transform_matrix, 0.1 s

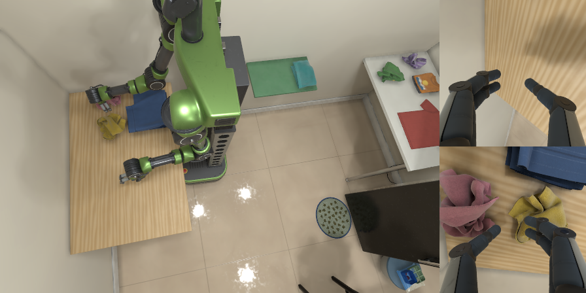R 581 -219 120, -2 5 -100, -37 93 6, 40, tips 0 -29 145, 12 28 147, -12 28 147. L 435 290 211, 61 8 -79, -78 -11 -62, 40, tips 0 29 146, 12 -28 147, -12 -28 147. Base. Camera 75 533 1524, -12 -27 -95, -99 14 9
right matrix: -0.929 -0.368 -0.025 0.581 -0.369 0.928 0.051 -0.219 0.004 0.056 -0.998 0.120; gripper: 0.040; thumb: 0.000 -0.029 0.145; index: 0.012 0.028 0.147; middle: -0.012 0.028 0.147
left matrix: 0.132 -0.779 0.614 0.435 -0.991 -0.106 0.079 0.290 0.003 -0.619 -0.786 0.211; gripper: 0.040; thumb: 0.000 0.029 0.146; index: 0.012 -0.028 0.147; middle: -0.012 -0.028 0.147
base: 0.000 0.000 0.000

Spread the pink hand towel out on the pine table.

right matrix: -0.882 -0.471 -0.005 0.585 -0.471 0.882 0.003 -0.215 0.003 0.005 -1.000 0.099
left matrix: 0.132 -0.778 0.615 0.435 -0.991 -0.106 0.080 0.290 0.003 -0.620 -0.785 0.211; thumb: 0.000 0.030 0.146; middle: -0.012 -0.028 0.146
